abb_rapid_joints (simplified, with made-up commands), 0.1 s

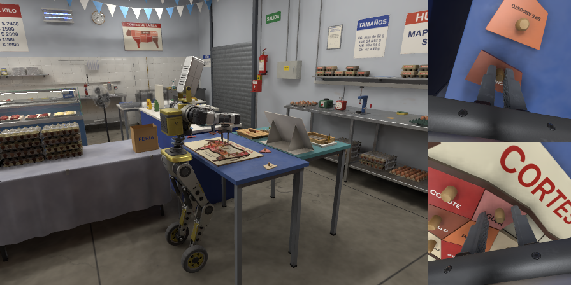R joints 79 -6 -92 69 -96 93 24, 410 80 39, -8 -11 -99, 79 -62 0, 34. L joints 80 59 -93 58 -90 70 9, 528 496 27, 13 3 -99, 17 -99 0, 12. Torso joints 424. Base. Camera -660 -1717 629, 46 85 -27, 88 -48 -2
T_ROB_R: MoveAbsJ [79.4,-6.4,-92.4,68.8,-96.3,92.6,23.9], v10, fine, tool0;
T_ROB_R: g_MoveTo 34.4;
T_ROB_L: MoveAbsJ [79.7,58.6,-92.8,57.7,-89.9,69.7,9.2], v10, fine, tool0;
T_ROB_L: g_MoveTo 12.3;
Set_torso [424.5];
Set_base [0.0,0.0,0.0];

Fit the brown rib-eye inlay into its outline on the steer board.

T_ROB_R: MoveAbsJ [81.8,-4.8,-90.6,70.8,-94.7,94.6,23.9], v150, fine, tool0;
T_ROB_L: MoveAbsJ [83.4,60.4,-92.1,61.9,-91.1,73.9,11.7], v200, fine, tool0;
T_ROB_L: g_MoveTo 0.0;
